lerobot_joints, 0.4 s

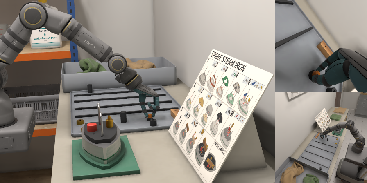R joints 3 33 -1 97 -1 13 -5, 595 -35 26, 0 -9 -100, 100 1 0, 3, tips 12 28 105, 13 51 106, 5 37 63. Torso joints 464. Base. Camera 355 -1471 467, 13 96 -24, 99 -15 -4
{"j1.pos": 3.2, "j2.pos": 32.7, "j3.pos": -1.4, "j4.pos": 97.1, "j5.pos": -1.1, "j6.pos": 12.8, "j7.pos": -5.5, "grip.pos": 4, "thumb_x.pos": 12.3, "thumb_y.pos": 27.9, "thumb_z.pos": 105.3, "index_x.pos": 12.8, "index_y.pos": 51.2, "index_z.pos": 106.4, "middle_x.pos": 5.2, "middle_y.pos": 36.5, "middle_z.pos": 62.6, "t1.pos": 464.5, "forward.pos": 0.0, "left.pos": 0.0, "turn_left.pos": 0.0}

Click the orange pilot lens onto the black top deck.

{"j1.pos": 3.2, "j2.pos": 32.7, "j3.pos": -1.4, "j4.pos": 97.2, "j5.pos": -1.1, "j6.pos": 12.8, "j7.pos": -5.5, "grip.pos": 0, "thumb_x.pos": 13.4, "thumb_y.pos": 39.9, "thumb_z.pos": 100.3, "index_x.pos": 14.8, "index_y.pos": 40.0, "index_z.pos": 101.3, "middle_x.pos": 5.2, "middle_y.pos": 36.6, "middle_z.pos": 58.8, "t1.pos": 464.5, "forward.pos": 0.1, "left.pos": 0.0, "turn_left.pos": 0.0}
